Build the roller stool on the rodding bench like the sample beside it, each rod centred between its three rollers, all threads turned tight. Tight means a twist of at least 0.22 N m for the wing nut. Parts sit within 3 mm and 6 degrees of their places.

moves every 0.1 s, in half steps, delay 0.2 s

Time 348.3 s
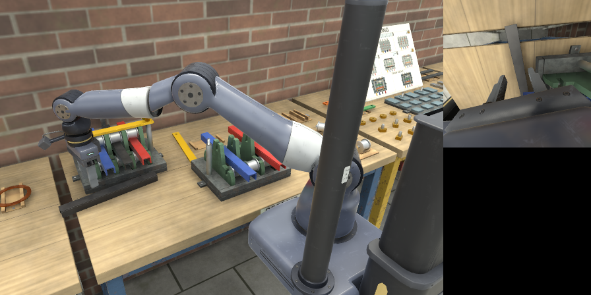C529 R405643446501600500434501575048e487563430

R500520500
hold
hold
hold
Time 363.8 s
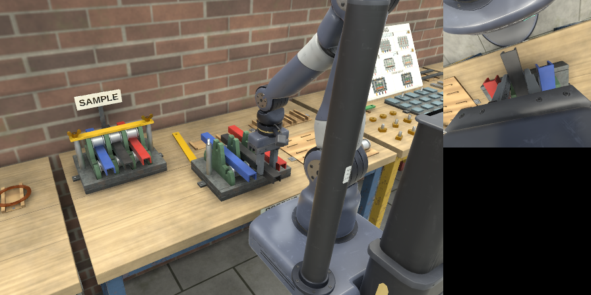C529 R533639458501600500414501450028e566514416

hold
R497498508
R488496521
R482496532
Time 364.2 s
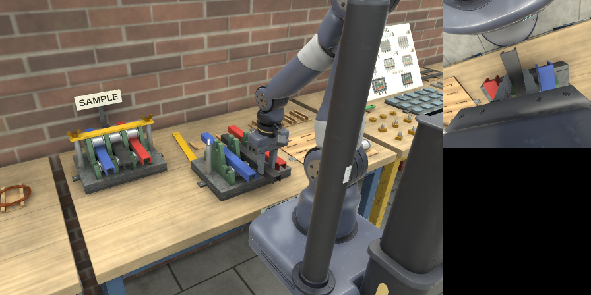C529 R533639458500600500414500450028e566514416

R481496535
R483496530
R487498524
R492498517
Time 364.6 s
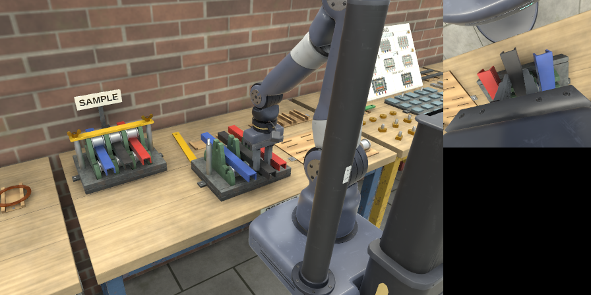C529 R530639463501600500414500450028e562514421

R497500508
hold
hold
hold
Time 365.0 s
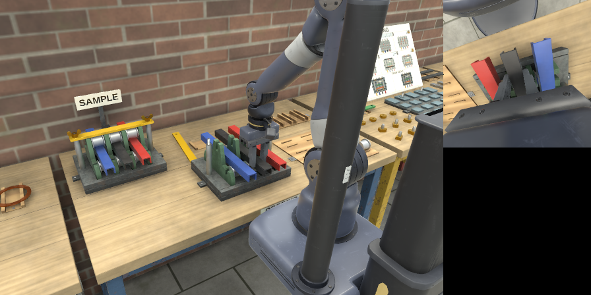C529 R527639467500600500414500450028e560514424

R501500502500500500520
hold
hold
hold
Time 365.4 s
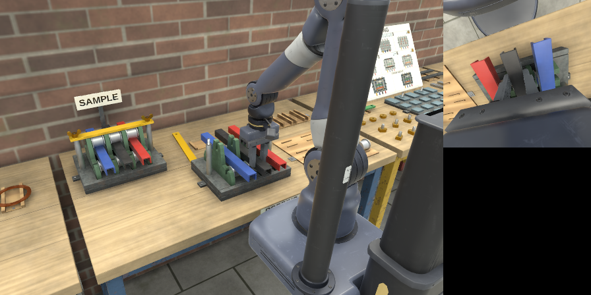C529 R527639467500600500414500450030e560514424

R502494499
R502474499
R506454504
R522444523500498500500
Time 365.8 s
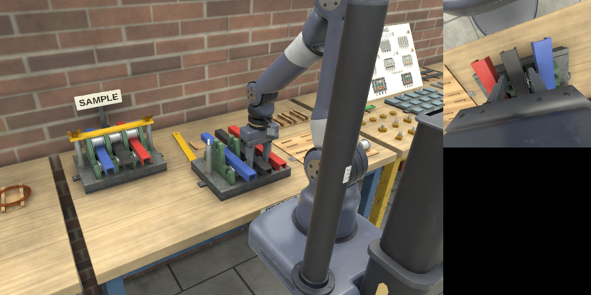C529 R528638467500600500414500450048e561514422

R539444546500494500500
R555464567500490500500
R564488578500488500500
R568506581499486498500
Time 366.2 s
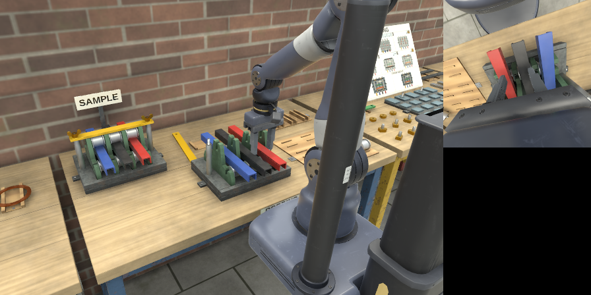C529 R533626474500600500415500447048e565514417

R569514583499484498500
R567518584502484499500
R567522584502484499500
R568522581501484497500
